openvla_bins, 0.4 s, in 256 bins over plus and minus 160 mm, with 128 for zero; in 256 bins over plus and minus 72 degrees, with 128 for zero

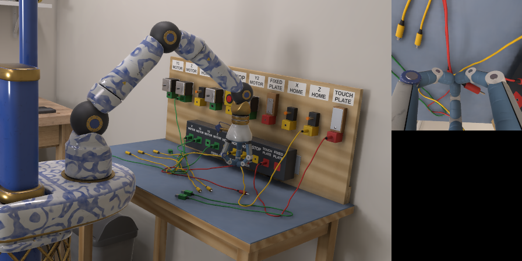R 144 120 1720, -4 97 24, 94 -4 34, 2, tips 0 -13 131, 7 1 134, -7 1 134. Base. Camera 582, 7 -97 -23

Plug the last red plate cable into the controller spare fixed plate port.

181 142 129 132 95 118 0 128 129 128 127 127 127 129 128 127 128 128 128
